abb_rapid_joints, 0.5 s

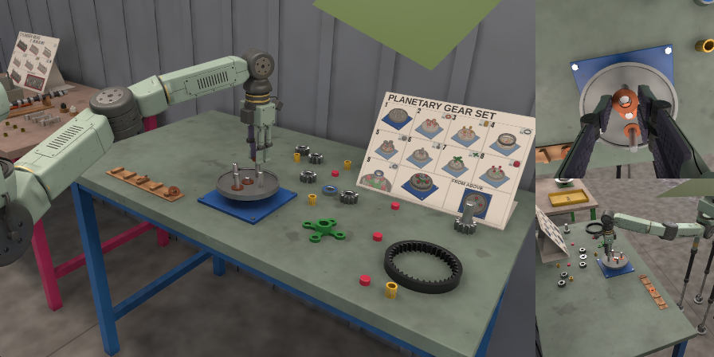R joints -10 107 90 47 78 101 -19, 868 -170 121, 0 0 -100, -33 -94 0, 32. Torso joints 618. Base. Camera -124 -720 600, 80 42 -44, 47 -88 1
MoveAbsJ [-9.8,106.7,90.2,47.4,77.6,101.0,-19.5], vmax, fine, tool0;
g_MoveTo 31.5;
Set_torso [618.1];
Set_base [0.0,0.0,0.0];

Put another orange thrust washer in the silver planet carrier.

MoveAbsJ [-10.4,105.9,90.4,48.7,77.9,100.0,-20.0], vmax, fine, tool0;
g_MoveTo 21.6;
